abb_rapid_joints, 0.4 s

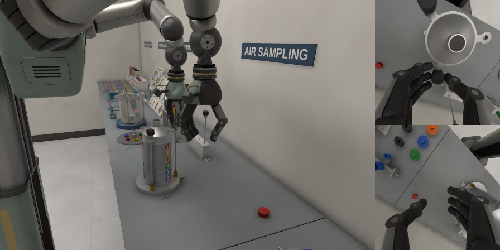R joints 120 55 -120 131 -76 9 28, 411 -262 296, 1 0 -100, -70 71 -1, 42, tips 0 -31 145, 23 29 147, 0 29 147, -23 28 146. L joints 107 10 -110 111 -69 10 119, 420 -2 253, -1 1 -100, -32 95 1, 24, tips 0 22 145, 23 -18 147, 0 -20 147, -23 -18 146. Torso joints 855. Base. Camera 152 -817 527, 34 88 -32, 93 -36 2
T_ROB_R: MoveAbsJ [120.4,54.7,-119.6,130.9,-75.7,9.4,28.4], vmax, fine, tool0;
T_ROB_R: g_MoveTo 41.9;
T_ROB_R: Set_thumb [0.0,-30.7,144.9];
T_ROB_R: Set_index [23.0,28.5,146.8];
T_ROB_R: Set_middle [0.0,28.9,146.7];
T_ROB_R: Set_ring [-23.0,28.4,146.4];
T_ROB_L: MoveAbsJ [106.9,9.7,-109.7,111.5,-68.8,9.7,119.2], vmax, fine, tool0;
T_ROB_L: g_MoveTo 23.7;
T_ROB_L: Set_thumb [0.0,21.8,145.5];
T_ROB_L: Set_index [23.0,-17.8,146.6];
T_ROB_L: Set_middle [0.0,-19.5,147.2];
T_ROB_L: Set_ring [-23.0,-18.0,146.5];
Set_torso [855.3];
Set_base [0.0,0.0,0.0];

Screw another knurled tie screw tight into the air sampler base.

T_ROB_R: MoveAbsJ [120.4,54.8,-119.6,130.9,-75.7,9.4,28.2], vmax, fine, tool0;
T_ROB_R: g_MoveTo 42.3;
T_ROB_R: Set_thumb [0.0,-30.9,144.9];
T_ROB_R: Set_index [23.0,28.9,146.9];
T_ROB_R: Set_middle [0.0,28.7,147.1];
T_ROB_R: Set_ring [-23.0,28.6,146.4];
T_ROB_L: MoveAbsJ [108.4,9.2,-111.4,111.6,-66.5,10.7,104.3], vmax, fine, tool0;
T_ROB_L: g_MoveTo 6.5;
T_ROB_L: Set_thumb [0.0,-1.7,133.8];
T_ROB_L: Set_index [23.0,-8.5,142.1];
T_ROB_L: Set_middle [0.0,-8.0,141.8];
T_ROB_L: Set_ring [-23.0,-8.6,142.0];
Set_base [0.1,-0.1,0.0];
